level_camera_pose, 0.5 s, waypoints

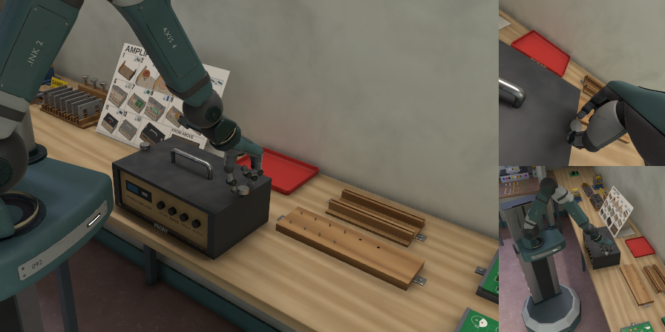R 14 571 968, 0 100 0, 81 0 59, 15, tips 15 25 125, 15 68 126, 6 43 75. Base. Camera 722, 2 48 88, 100 -5 0
R504643492500600500581500559015t500500500i500500500m500500500 B500500500

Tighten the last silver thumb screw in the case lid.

R504645492500600500581500558015
